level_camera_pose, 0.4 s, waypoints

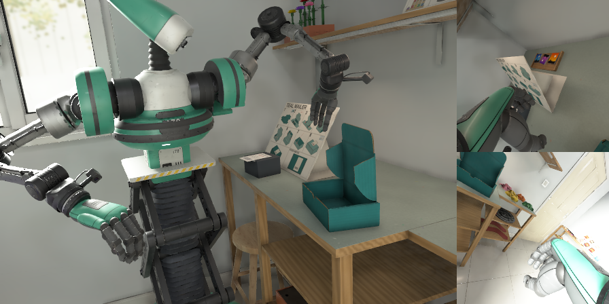R -230 331 604, 29 95 -10, 90 -31 -31, 20, tips 15 29 124, 21 64 125, 4 64 125, -13 65 122, -27 67 110. L 305 196 1099, -21 98 3, -20 -2 -98, 61, tips 15 -8 124, 21 -85 125, 4 -85 125, -13 -85 122, -28 -88 109. Base. Camera 422, -2 23 97, 100 9 0
R443583401529595490590469469020t500500500i500500500m500500500r500500500l500500500 L576549525479598503480498402061t500500500i500500500m500500500r500500500l500500500 B500500500

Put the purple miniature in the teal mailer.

R442583401529595490590469469019i500499500 L610563537486599507511508401062
